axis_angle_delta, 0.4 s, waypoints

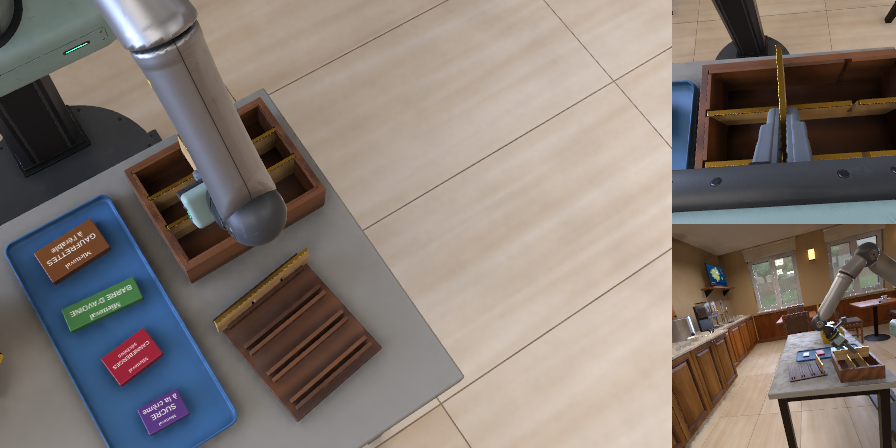R 417 178 88, -67 -1 -74, -2 100 0, 4. Camera 901 31 1148, -28 23 -93, 54 84 5

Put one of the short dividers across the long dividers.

position: 0.0 0.0 -3.2; rotation: 0.46 -0.89 -0.03 0.1; gripper: 0.0
